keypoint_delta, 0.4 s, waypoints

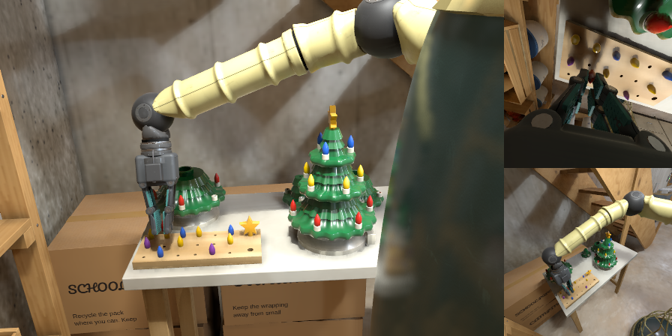R -213 426 802, 1 95 -30, 100 0 4, 12. Base. Camera 504, -2 36 93, 100 6 0

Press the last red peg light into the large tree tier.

R541434565545500498518500513
